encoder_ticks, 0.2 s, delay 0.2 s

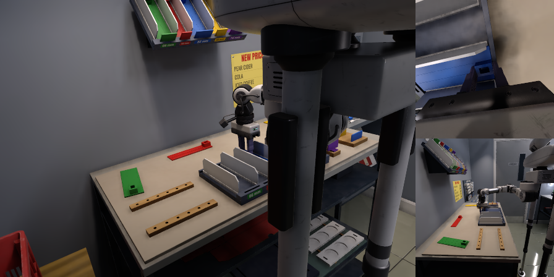R joints 84 92 -90 121 -87 89 -54, 618 -167 51, -2 1 -100, 100 0 -2, 34. Torso joints 638. Base. Camera -126 440 484, 80 -48 -36, -54 -84 -9
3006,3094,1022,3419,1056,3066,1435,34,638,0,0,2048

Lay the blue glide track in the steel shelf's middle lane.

3010,3093,1019,3430,1041,3058,1441,46,638,0,0,2048
